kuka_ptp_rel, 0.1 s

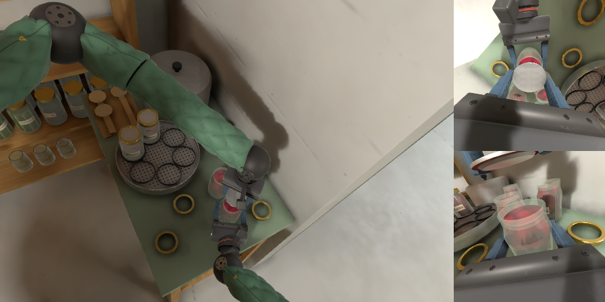R joints 71 42 -120 105 -53 -46 -50, 768 -91 881, 82 55 -17, 56 -83 0, 77. L joints 92 15 -112 92 91 -68 90, 763 -97 993, 0 0 -100, -24 97 0, 65. Torso joints 834. Base. Camera 374 -191 1811, 51 22 -83, 60 -78 16

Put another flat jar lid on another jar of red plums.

R: GRIP(66.6)
L: PTP_REL {A1 -0.08, A2 -0.06, A3 0.02, A4 -0.16, A5 -0.03, A6 -0.01, A7 -0.08}
L: GRIP(54.9)
